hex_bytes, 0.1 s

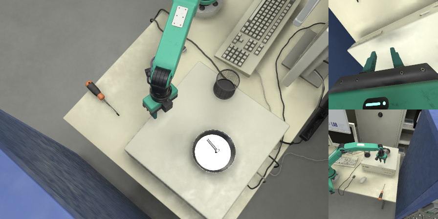R -39 1069 324, -5 99 -16, 77 14 63, 39. Camera 1289, -2 96 30, 100 2 0

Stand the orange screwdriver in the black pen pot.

9177AD8667E882F8039AC
